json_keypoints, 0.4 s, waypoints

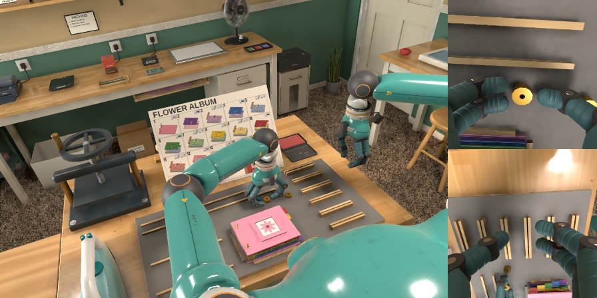R 430 -292 1029, 1 1 -100, -100 1 -1, 30, tips 0 -24 145, 12 23 146, -12 23 147. L 497 -54 896, 0 0 -100, -1 -100 0, 28, tips 0 24 129, 12 -22 130, -12 -21 130. Base. Camera -157 262 1638, 78 -23 -59, -35 -93 -10
{"right": {"points": [428.8, -293.1, 1148.8, 454.9, -292.4, 1029.1, 405.4, -291.7, 1028.5], "thumb": [0.0, -23.8, 144.9], "index": [11.5, 22.5, 146.2], "middle": [-11.5, 23.1, 146.9]}, "left": {"points": [496.8, -53.4, 1015.6, 496.6, -77.6, 895.7, 497.1, -29.4, 895.6], "thumb": [0.0, 23.8, 129.2], "index": [11.5, -21.6, 130.5], "middle": [-11.5, -21.2, 130.4]}, "base": [0.0, 0.0, 0.000]}

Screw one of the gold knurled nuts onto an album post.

{"right": {"points": [428.8, -293.0, 1148.7, 455.0, -292.3, 1029.0, 405.3, -291.6, 1028.4], "thumb": [0.0, -23.9, 144.9], "index": [11.5, 22.9, 146.3], "middle": [-11.5, 23.2, 147.0]}, "left": {"points": [496.1, -53.3, 1015.6, 495.9, -72.9, 895.6, 496.3, -34.1, 895.6], "thumb": [0.0, 18.7, 129.5], "index": [11.5, -16.5, 130.5], "middle": [-11.5, -16.3, 130.5]}, "base": [-0.1, 0.2, 0.000]}
